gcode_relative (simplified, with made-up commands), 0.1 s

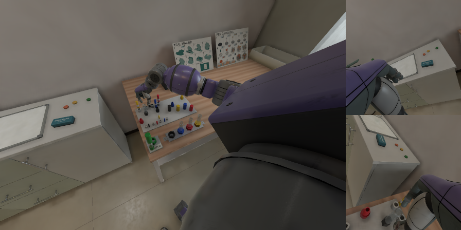R 555 -279 121, -1 0 -100, 94 33 -1, 19, tips 15 23 124, 15 71 126, 6 43 74, -10 40 66. L 447 265 445, 0 0 -100, -100 0 0, 96, tips 15 12 123, 21 -106 124, 4 -106 125, -13 -107 122. Base. Head -45 50. Camera 103 -54 578, 45 -45 -77, -71 -71 0

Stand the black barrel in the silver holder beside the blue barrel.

T1 G91 G1 X4.2 Y1.1 Z-2.1 A-0.1 B-0.1 C0.5 S19.2
